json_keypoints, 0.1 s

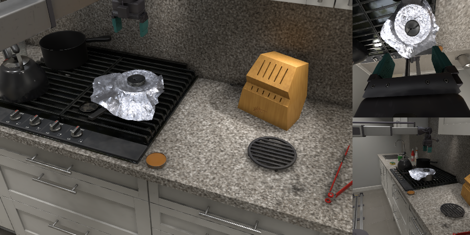R 864 -147 330, 0 0 -100, 0 -100 0, 88. Base. Camera -204 -762 871, 74 31 -60, 38 -92 -1
{"arm": {"points": [864.5, -146.6, 449.6, 864.5, -92.7, 329.6, 864.5, -200.7, 329.6]}, "base": [0.0, 0.0, 0.000]}

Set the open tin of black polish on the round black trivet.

{"arm": {"points": [864.4, -146.6, 444.3, 864.4, -92.6, 324.3, 864.4, -200.6, 324.3]}}
